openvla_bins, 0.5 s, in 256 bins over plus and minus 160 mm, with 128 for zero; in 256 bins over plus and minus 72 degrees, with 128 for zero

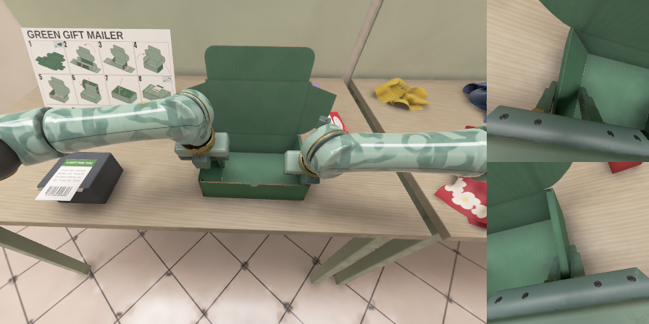R 150 21 538, 3 18 98, 100 3 -4, 9. L -81 4 530, 8 38 92, 100 0 -8, 40. Base. Camera 1230, 0 -65 -76

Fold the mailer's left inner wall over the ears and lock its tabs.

128 128 128 128 128 128 20 126 131 138 148 122 130 72 128 128 128
